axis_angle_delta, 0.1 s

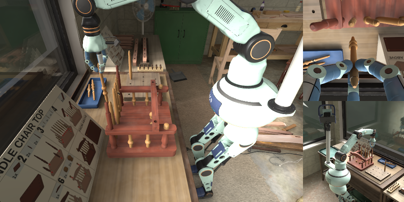R 636 26 290, -2 -3 -100, 52 85 -4, 8, tips 0 -10 146, 10 6 147, -12 7 146. Base. Camera 439 707 633, -3 -79 -61, -100 3 1

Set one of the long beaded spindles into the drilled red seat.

position: -0.3 5.2 0.3; rotation: 1.00 -0.01 -0.01 0.7; gripper: 0.0; thumb: 0.0 0.8 -0.4; index: -1.2 -0.5 -0.6; middle: 1.2 -0.5 -0.6
base: 0.0 0.0 0.0
